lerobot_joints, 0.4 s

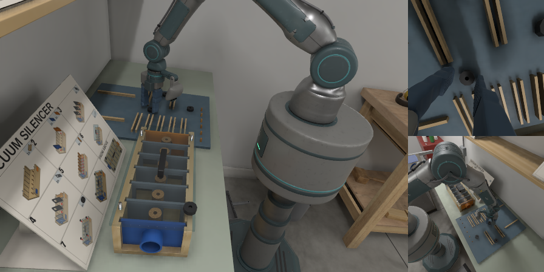R joints 12 54 96 -1 30 -74, 597 -121 36, 0 -1 -100, -88 47 0, 44. Torso joints 320. Base. Camera 353 820 621, 2 -81 -58, -98 -12 14
{"j1.pos": 12.0, "j2.pos": 54.3, "j3.pos": 95.6, "j4.pos": -0.6, "j5.pos": 29.7, "j6.pos": -73.6, "grip.pos": 49, "t1.pos": 320.1, "forward.pos": 0.0, "left.pos": 0.0, "turn_left.pos": 0.0}

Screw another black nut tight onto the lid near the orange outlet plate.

{"j1.pos": 12.0, "j2.pos": 55.8, "j3.pos": 94.5, "j4.pos": -0.4, "j5.pos": 29.3, "j6.pos": -73.2, "grip.pos": 49, "t1.pos": 320.1, "forward.pos": 0.1, "left.pos": 0.1, "turn_left.pos": 0.0}
